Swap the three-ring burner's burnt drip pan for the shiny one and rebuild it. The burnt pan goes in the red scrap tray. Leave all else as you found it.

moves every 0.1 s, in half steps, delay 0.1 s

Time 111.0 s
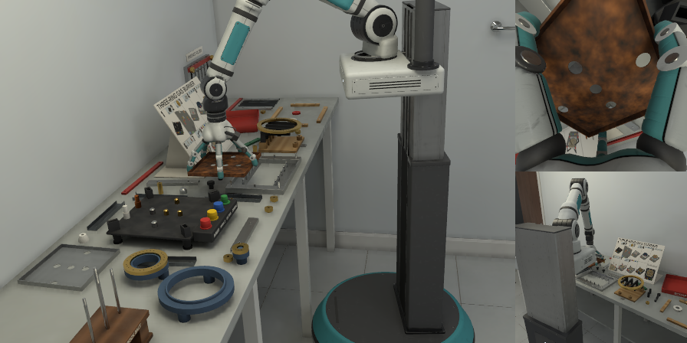C522 R459663672500600500404500528158t500390633i598468638m558585638r442586637l400467637e518518693

B485438500
B487442500
B488446500
B489452501
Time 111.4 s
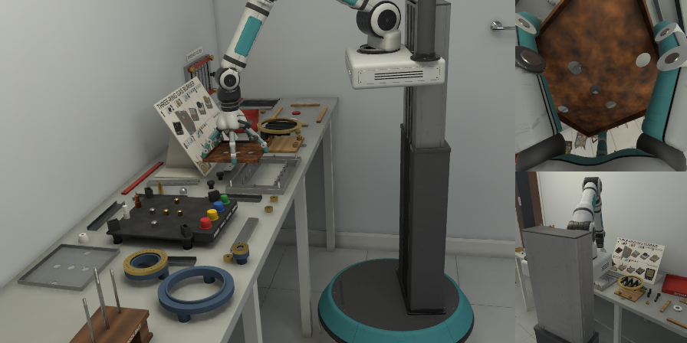C522 R466663695500600500404500528158t500390633i598468638m558585638r442586637l400467637e524518712

B490458501
B492466500
B494473500
Rt500525512m491473510r508474510 B496482500
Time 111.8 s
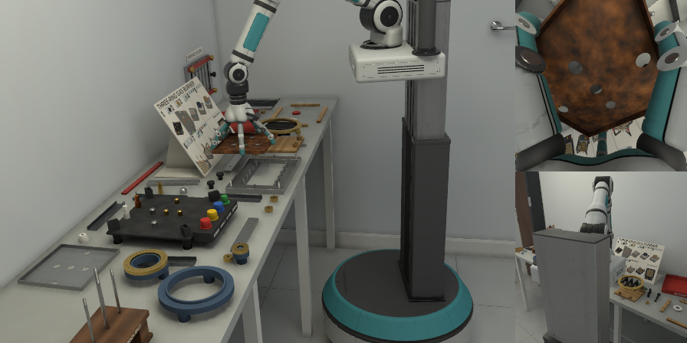C522 R473663715500600500404500528158t500390633i598468638m558585638r442586637l400467637e531518733

B497490500
hold
hold
hold
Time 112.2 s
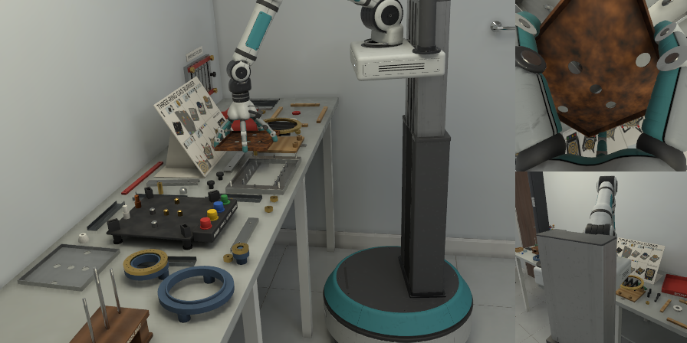C522 R474663719500600500404500528158t500390633i597468638m558585638r441586638l401467637e532518736

hold
hold
R502482503
R503466505t500526512m492473510r507474510
